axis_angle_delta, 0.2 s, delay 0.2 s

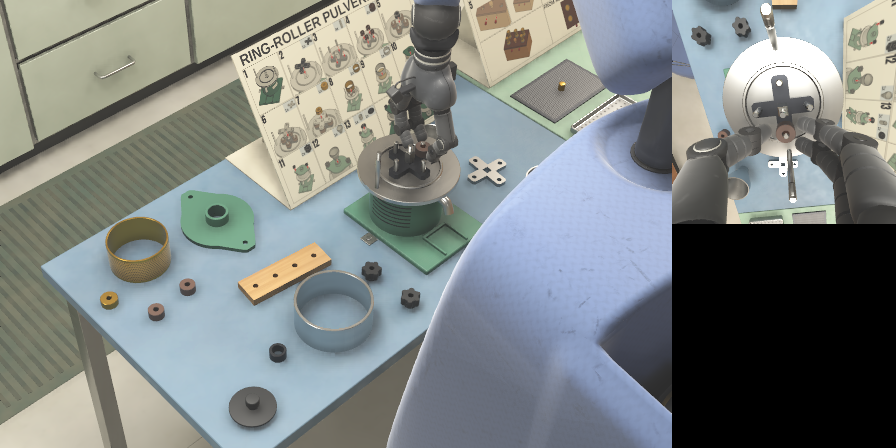R 719 -353 157, 0 0 -100, 100 -5 0, 31, tips 0 -27 177, 15 26 178, -15 26 178. Base. Camera -312 582 1360, 57 -41 -71, -58 -82 1

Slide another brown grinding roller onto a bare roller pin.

position: 0.0 0.0 0.3; gripper: 3.4; thumb: 0.0 -0.2 0.0; index: 0.0 0.2 0.0; middle: 0.0 0.1 0.0
base: 0.0 0.0 0.0
